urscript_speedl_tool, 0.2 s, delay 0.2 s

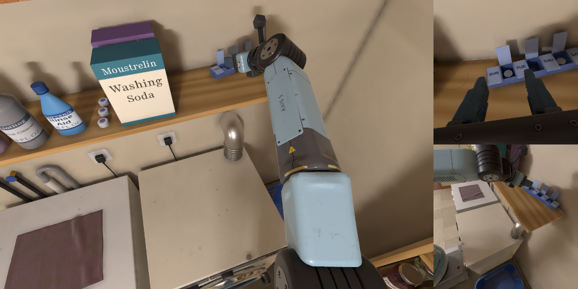R 54 355 629, -39 45 80, 90 -1 44, 53. Camera 949, -2 78 62, 100 2 0

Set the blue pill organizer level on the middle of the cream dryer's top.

speedl(in_tool([0.008, 0.056, 0.077, 0.09, -0.12, -0.02]), a=5)
rq_move(119)
